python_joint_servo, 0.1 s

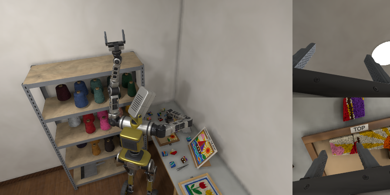R joints 83 46 -101 97 -98 75 105, 450 -216 55, -1 -2 -100, -78 -62 2, 66. L joints 164 3 -51 25 121 15 71, 111 142 1155, -8 -5 100, -58 81 -1, 110. Torso joints 424. Base. Camera -975 -481 1473, 77 29 -58, 33 -94 -3
right.servo_j([1.441, 0.794, -1.771, 1.693, -1.705, 1.315, 1.825])
right.gripper.move(0.066)
left.servo_j([2.870, 0.044, -0.887, 0.434, 2.119, 0.254, 1.245])
left.gripper.move(0.110)
torso.move(0.424)
base.move(0.000, 0.000, 0.000)

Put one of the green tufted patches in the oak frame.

right.servo_j([1.470, 0.785, -1.753, 1.681, -1.684, 1.331, 1.668])
left.servo_j([2.870, 0.045, -0.887, 0.434, 2.118, 0.255, 1.247])
